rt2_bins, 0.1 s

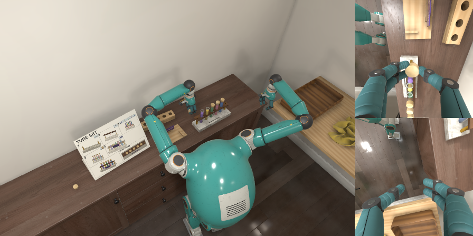R 302 -495 1038, 1 0 -100, 100 0 1, 38, tips 0 -28 145, 12 27 146, -12 27 147. L 468 -18 1005, -1 -8 -100, 99 17 -2, 18, tips 0 17 145, 12 -17 146, -12 -19 146. Base. Camera -608 517 2382, 59 -24 -77, -36 -93 2

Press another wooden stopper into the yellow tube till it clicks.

0 128 128 128 128 128 128 179 128 128 128 128 128 128 128 128 128 130 106 127 127 128 130 250 128 126 127 128 129 127 128 129 127 128 128 128
